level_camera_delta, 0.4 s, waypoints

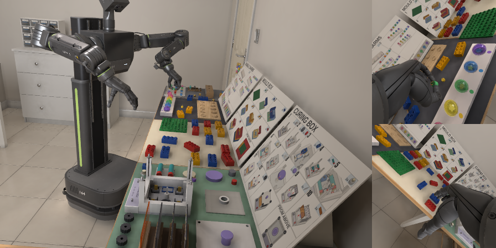R -218 348 1033, 0 100 0, 100 0 6, 81, tips 13 -10 103, 18 89 104, 3 90 105, -11 90 102, -24 88 86. L -36 420 1596, 0 100 0, -89 0 46, 4, tips 15 -27 90, 15 -49 91, 6 -38 55, -8 -35 50, -18 -34 45. Base. Camera 515, 3 36 93, 100 -8 0

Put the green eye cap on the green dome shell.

R500500500500500500500t500500500 L474521470500490500496t500497499i501503498m500500500r500500500l500500500 B500500500
